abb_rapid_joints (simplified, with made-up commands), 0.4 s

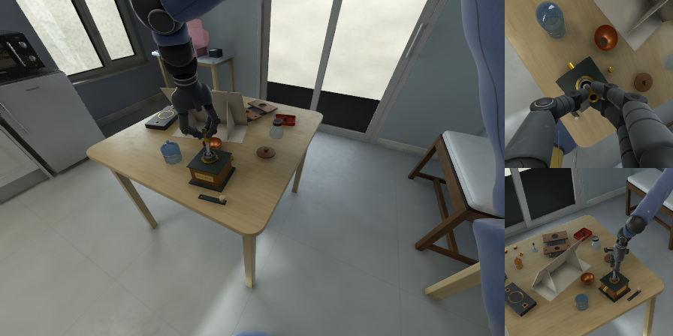R joints 134 4 -115 106 -61 23 -109, 694 149 212, 23 -1 -97, 49 -86 13, 1, tips 0 -12 177, 15 12 178, -15 12 178. Torso joints 454. Base. Camera 139 -4 555, 74 -2 -68, -3 -100 0
MoveAbsJ [133.6,3.6,-115.3,105.6,-60.7,23.1,-109.3], v10, fine, tool0;
g_MoveTo 1.3;
Set_thumb [0.0,-11.8,176.6];
Set_index [15.2,12.2,178.2];
Set_middle [-15.2,11.9,177.8];
Set_torso [454.0];
Set_base [0.0,0.0,0.0];

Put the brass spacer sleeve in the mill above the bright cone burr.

MoveAbsJ [131.3,3.2,-116.1,106.6,-59.9,20.1,-108.2], v100, fine, tool0;
g_MoveTo 0.0;
Set_thumb [0.0,-4.6,173.6];
Set_index [15.2,5.8,175.4];
Set_middle [-15.2,6.8,175.8];
Set_base [0.0,-0.1,0.0];
